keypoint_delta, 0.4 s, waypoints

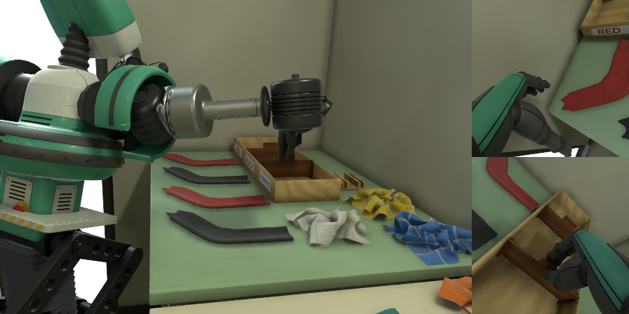R 168 300 1133, -3 99 10, -35 -11 93, 0, tips 14 39 124, 21 54 125, 6 51 125, -10 43 56, -22 42 51. L -259 217 1293, 0 100 0, -43 0 -90, 96, tips 15 12 123, 21 -106 124, 4 -106 125, -13 -107 122, -28 -104 102. Base. Camera 377, 1 26 97, 100 -4 0

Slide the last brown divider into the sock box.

R500509499502501496499500504t498532483i499482491m499482489r500500500l500500500 L500500500 B500500500
